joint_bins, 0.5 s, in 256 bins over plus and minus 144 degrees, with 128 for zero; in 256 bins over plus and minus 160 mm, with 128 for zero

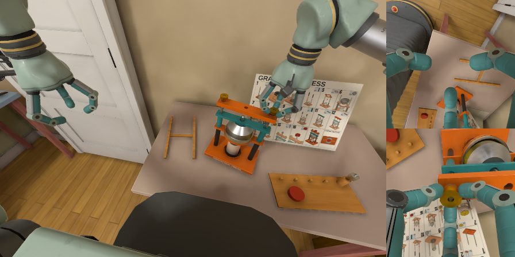R joints 102 32 -80 95 -127 132 157, 503 -154 298, 0 0 -100, 77 64 0, 22, tips 0 -19 146, 17 9 145, -17 9 145. L joints 131 73 -99 121 -117 139 49, 333 371 339, 1 0 -100, 64 77 0, 50, tips 0 33 133, 28 -16 134, -28 -16 134. Torso joints 326. Base. Camera 104 17 600, 67 14 -73, 20 -98 0

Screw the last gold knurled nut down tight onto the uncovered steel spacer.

127 128 130 128 125 131 133 14 128 125 129 131 131 131 124 130 130 128 128 128 128 128 128 128 89 128 128 128 128 128 128 128 128 128 128 128 128 128
